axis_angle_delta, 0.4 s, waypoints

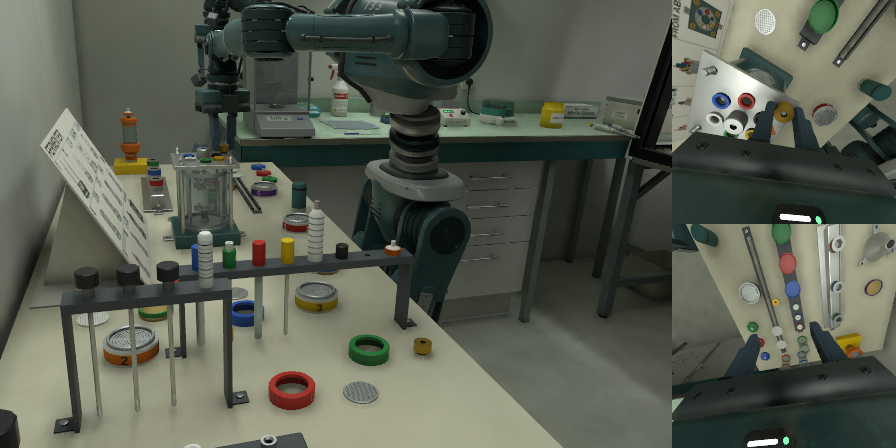R 361 -418 330, 0 0 -100, 100 -1 0, 69. L 391 -108 198, 0 0 -100, -95 -31 0, 26. Base. Camera 568 1168 449, -32 -89 -32, -95 32 5

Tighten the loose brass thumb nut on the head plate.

right position: 0.0 0.0 0.0
left position: 0.1 -0.1 -0.1; gripper: 4.1
base: 0.0 0.0 0.0
